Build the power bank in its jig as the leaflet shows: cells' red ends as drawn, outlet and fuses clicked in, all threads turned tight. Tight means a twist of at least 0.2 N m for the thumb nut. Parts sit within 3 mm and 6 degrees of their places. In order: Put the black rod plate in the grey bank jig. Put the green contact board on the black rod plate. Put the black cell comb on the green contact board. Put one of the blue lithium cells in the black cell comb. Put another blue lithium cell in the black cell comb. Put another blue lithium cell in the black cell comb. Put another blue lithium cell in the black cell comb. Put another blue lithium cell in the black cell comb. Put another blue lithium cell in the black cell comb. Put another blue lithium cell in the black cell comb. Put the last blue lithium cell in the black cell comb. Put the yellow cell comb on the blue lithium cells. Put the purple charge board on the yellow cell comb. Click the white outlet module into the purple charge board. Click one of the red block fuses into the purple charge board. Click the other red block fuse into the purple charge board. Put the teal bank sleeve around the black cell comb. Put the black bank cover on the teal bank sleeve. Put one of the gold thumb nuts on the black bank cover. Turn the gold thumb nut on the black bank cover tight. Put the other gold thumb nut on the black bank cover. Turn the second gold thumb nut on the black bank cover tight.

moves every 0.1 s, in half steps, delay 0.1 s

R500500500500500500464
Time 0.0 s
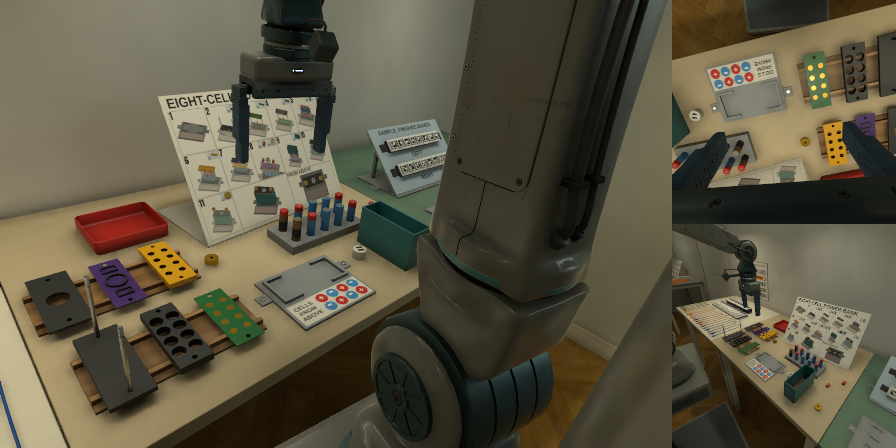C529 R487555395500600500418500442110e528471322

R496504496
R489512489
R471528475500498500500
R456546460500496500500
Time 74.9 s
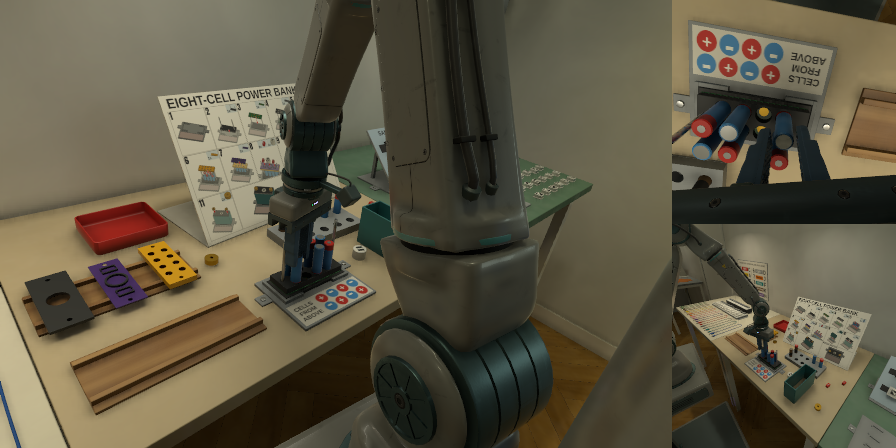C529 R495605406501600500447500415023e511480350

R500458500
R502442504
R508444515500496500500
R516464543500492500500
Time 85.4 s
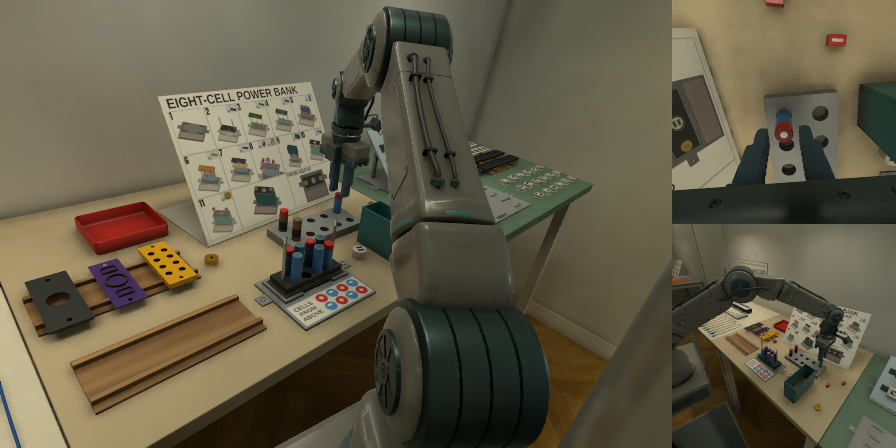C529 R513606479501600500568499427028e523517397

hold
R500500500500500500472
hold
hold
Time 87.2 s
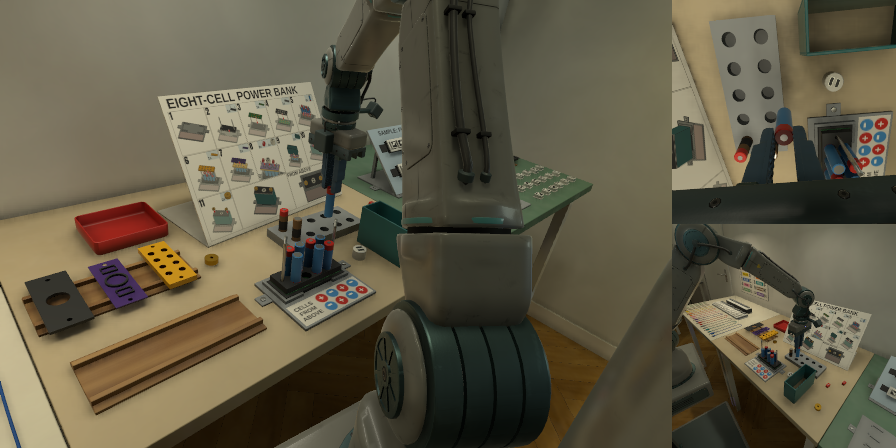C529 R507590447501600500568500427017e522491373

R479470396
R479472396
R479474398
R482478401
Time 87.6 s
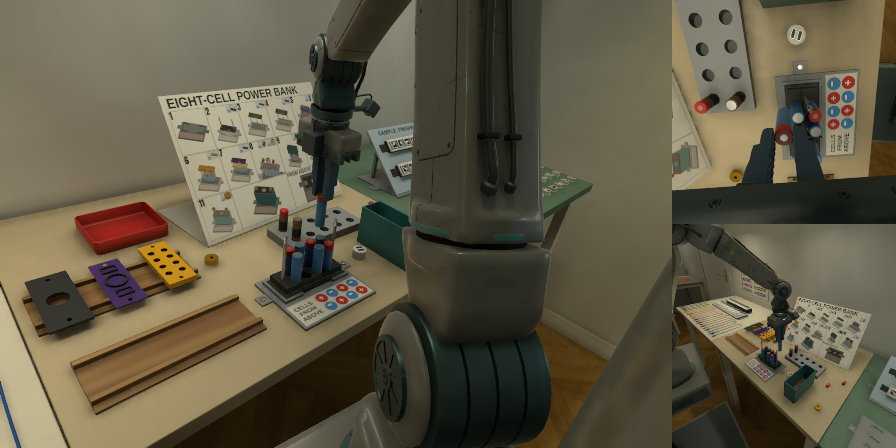C529 R503584425501600501568500427017e523480355

R483486409
R488510441
R494530477
R500528498
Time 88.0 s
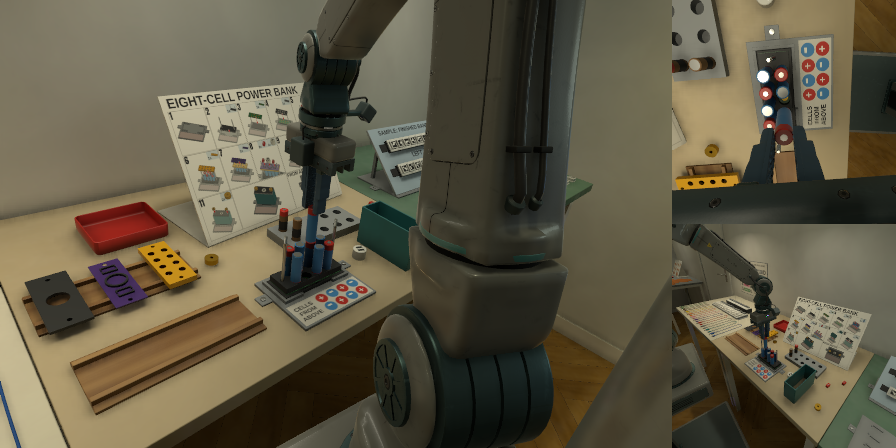C529 R499583410501600500568500427017e524475341

hold
hold
hold
R498520502502502502500
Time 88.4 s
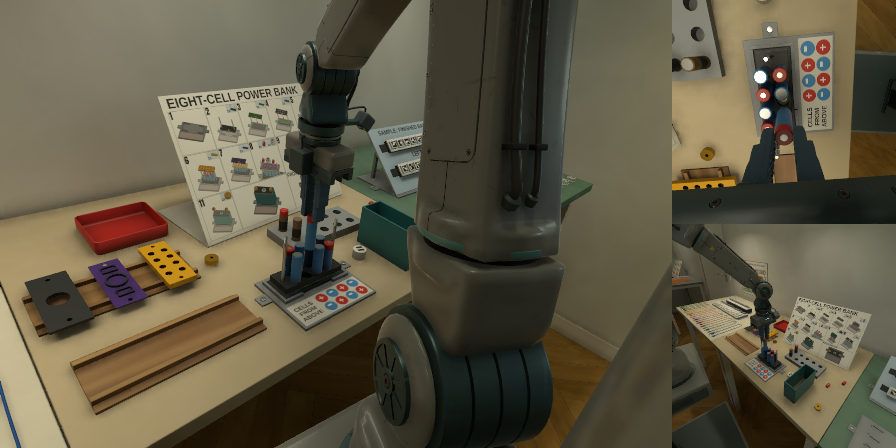C529 R500586410501600500568499427017e524475343

R498540500
R498556500
R498560500500502500500
R500548498
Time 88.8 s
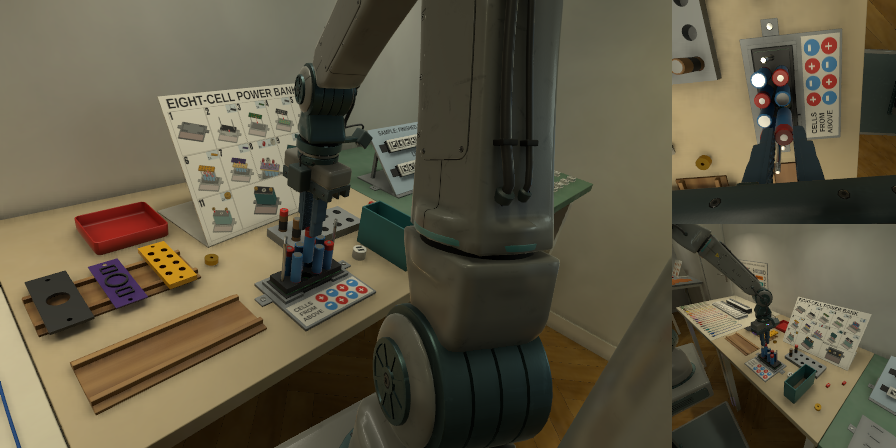C529 R499594410500600501568500426017e523477346

R500530500
R500520500502498500500
R500520500
R500514500500498500500
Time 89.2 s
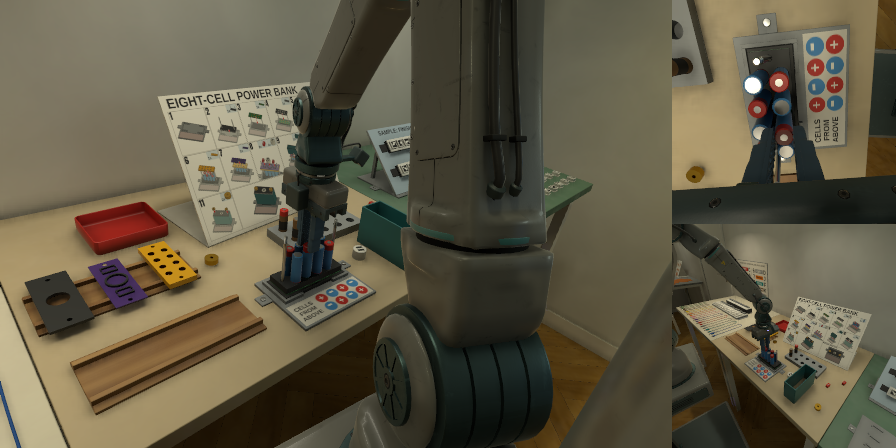C529 R499601410500600501568501426017e521479351

hold
hold
R500500500500500500510
R500500500500500500506
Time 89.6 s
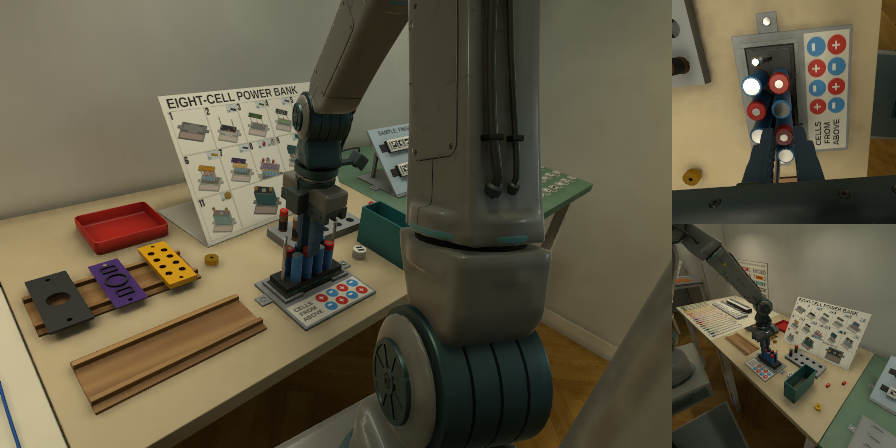C529 R499602410500600501568500427017e521479353

hold
hold
hold
hold
R500478500
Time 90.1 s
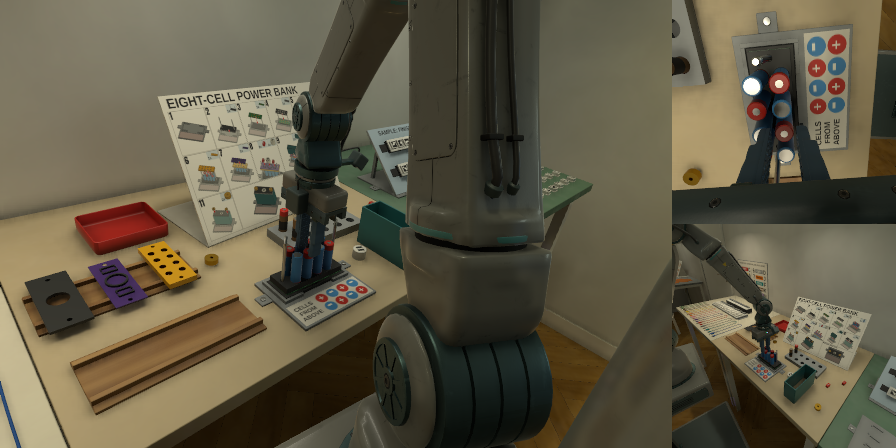C529 R499602410500600501568501427023e521479353

R500454500
R494438501500506500500
R484440502500512500540
R464456502500522500540
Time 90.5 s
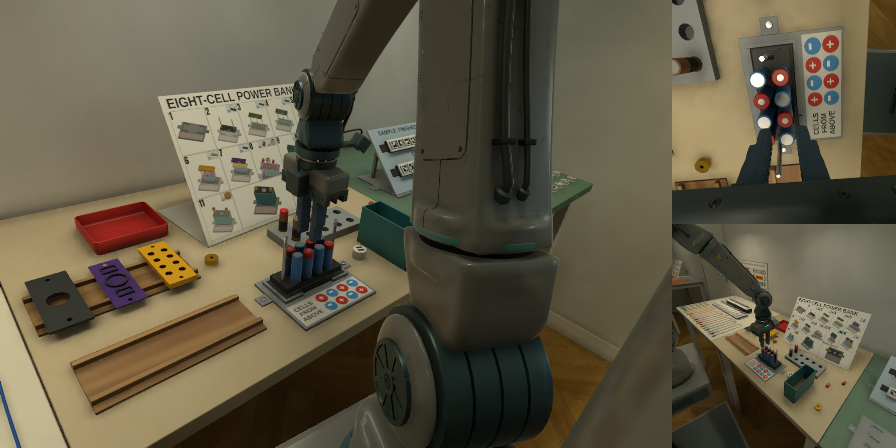C529 R498593410500600501566501425023e522477348

R450474501500532500538
R442488500500538500500
R442494502500540500500
R442498502498540500500
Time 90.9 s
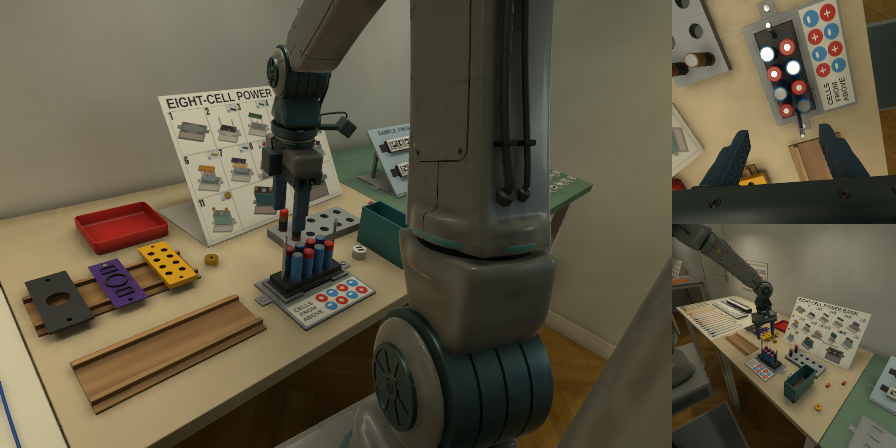C529 R488588410501600501547501412066e520477345

R444502502500540500500
R444508502500538500500
R446512500500538502500e463512512
R446518502500540502500
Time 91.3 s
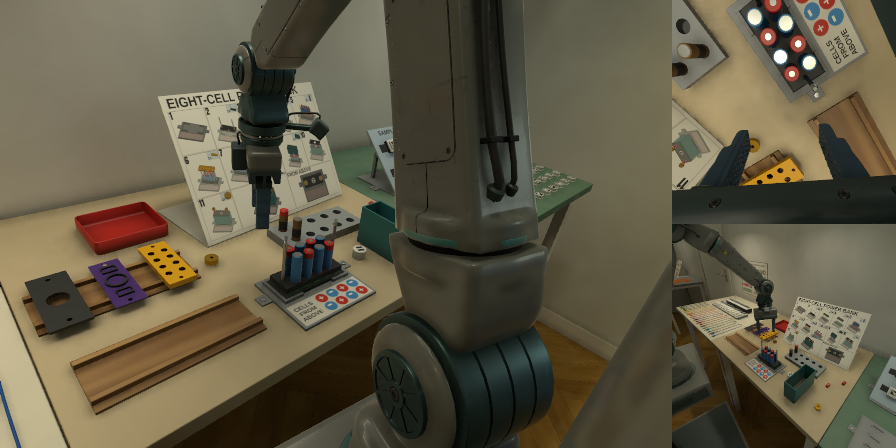C529 R476589411501600501521501402066e514479348

R446524502500540500500
R448528501500538500500
R450528501500538502500
R448528501500538502500
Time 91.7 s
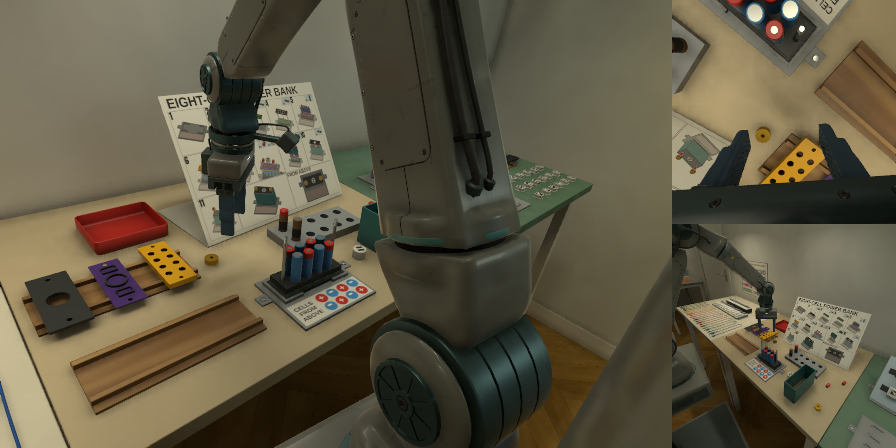C529 R466594411502600501493501400066e506482352

R448528501500540500500
R448530501500540500500
R448528501500538502500
R450528501500538502500
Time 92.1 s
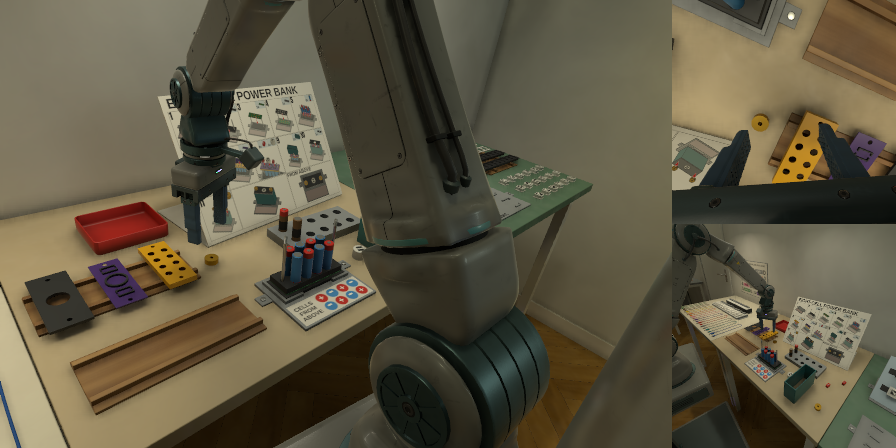C529 R455600411502600500465501406066e497487355

R448528501500540500500
R448530499500540500500
R448528501500538500500
R454526501500534502500
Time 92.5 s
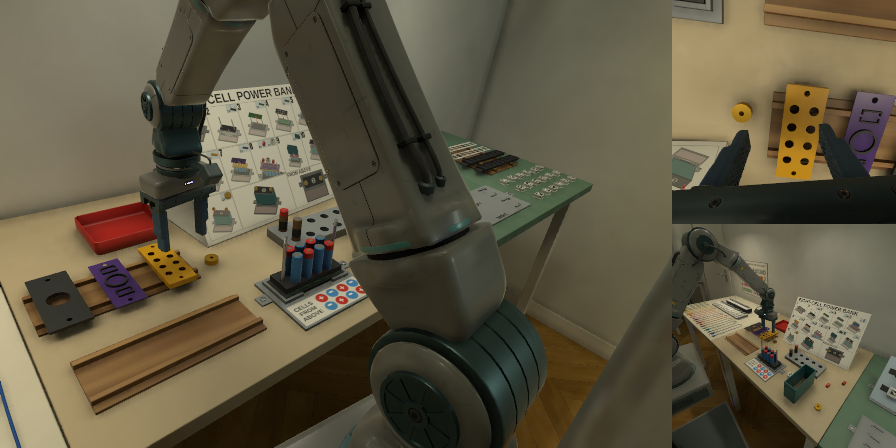C529 R444606411501600500440501420066e488492357

R460522502500530502500
R476514500500518500500
hold
hold
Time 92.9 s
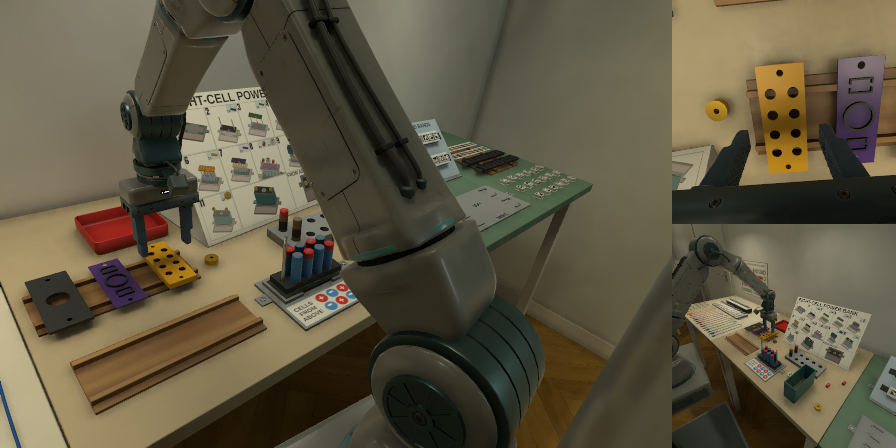C529 R437610412502600500427501432066e482497358

R502498500500500502500
hold
hold
R500518500
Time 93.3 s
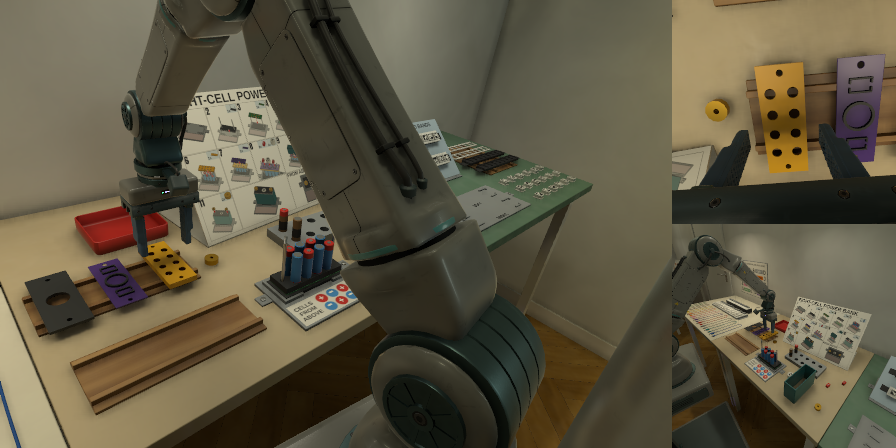C529 R438609412501600500427500432066e482497358

R500536500
R502546500
R502538500
R502522498
